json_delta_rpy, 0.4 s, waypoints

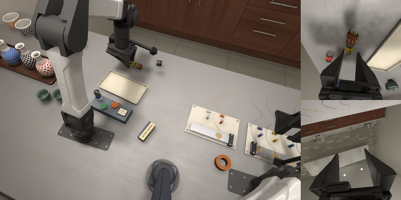R 260 -316 985, 98 17 -13, -17 99 2, 75. L 408 260 873, 4 18 -98, -99 12 -2, 37. Camera -74 15 1446, 49 15 -86, 30 -95 0

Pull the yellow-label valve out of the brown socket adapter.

{"left": {"position": {"x": 3.2, "y": -0.1, "z": -9.8}, "rotation": {"roll": -0.1, "pitch": -1.0, "yaw": -0.5}}}
